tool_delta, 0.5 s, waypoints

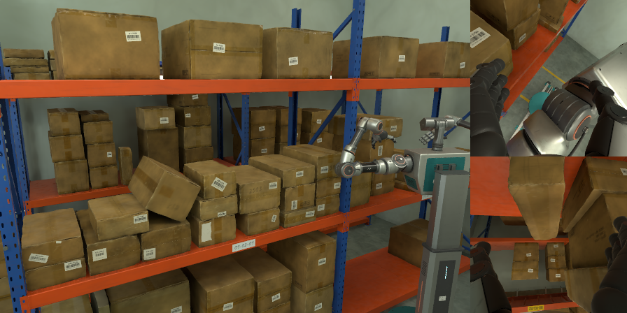R 1578 507 2820, -40 79 47, -76 0 -65, 126, tips 0 -90 136, 23 88 138, 0 88 138, -23 88 138. L 999 428 2292, 55 61 58, 82 -25 -51, 116, tips 0 68 145, 23 -66 147, 0 -66 147, -23 -66 147. Base. Camera 1997, 0 22 98, 100 0 0

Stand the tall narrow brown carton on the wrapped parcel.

R502498501t500500500i500501500m500500500r500500500 L501501500500499499501t500501500i500500500m500500500r500500500 B500500500
